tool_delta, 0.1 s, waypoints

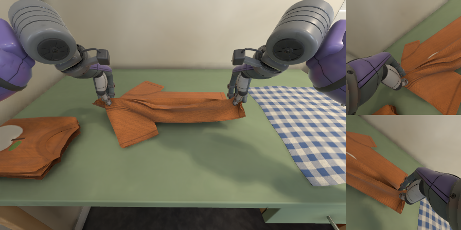R 180 248 371, 1 100 0, 1 0 100, 0, tips 17 44 122, 25 57 125, 4 59 125, -12 53 122. L -184 247 374, -1 100 1, -1 1 -100, 2, tips 16 -41 123, 19 -59 125, 4 -57 124, -12 -54 122. Base. Head 0 39. Camera 1134, 0 63 78, 100 0 0

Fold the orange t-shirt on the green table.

R500497457501502500500t503525486i495483492m500492497r500500500 L499503456499501499498t503473486i500520492m500508496r500501499 B500500500 E499500
